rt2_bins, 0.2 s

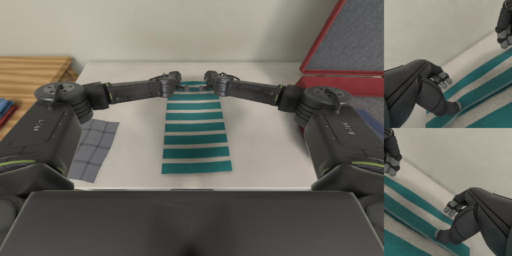R 672 -74 787, 35 19 -92, 93 3 36, 36, tips 13 15 104, 17 63 106, 3 64 105, -11 64 102, -23 66 92. L 668 66 788, 36 -17 -92, -93 -2 -36, 36, tips 13 -15 105, 18 -64 105, 3 -64 105, -10 -64 102, -23 -66 92. Base. Head 0 60. Camera 120 0 1283, 50 0 -87, 0 -100 0

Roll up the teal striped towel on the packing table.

0 132 128 132 126 142 128 131 128 128 128 128 128 128 128 128 128 128 128 128 128 128 128 131 129 132 127 142 128 129 128 128 128 128 128 128 128 128 128 128 128 128 128 128 128 128 128 128 128 128
